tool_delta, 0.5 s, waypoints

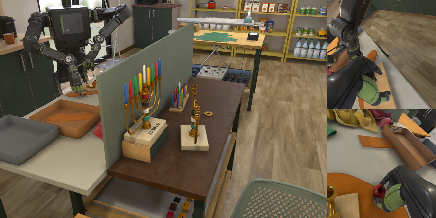R -511 706 1630, 16 99 5, 29 1 -96, 17, tips 15 24 125, 15 69 125, 7 44 74, -9 40 66, -21 39 60. L -514 631 1863, 0 100 0, 51 0 86, 29, tips 15 -16 124, 15 -77 126, 6 -43 74, -10 -40 66, -21 -39 59. Base. Camera 1542, 0 45 89, 100 0 0

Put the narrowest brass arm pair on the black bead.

R500500498500500500483t501518496i503481495m500500495r500500495l501501495 L500500499500500502501t500500500i500500500m500500499r500500500l500500499 B500500500
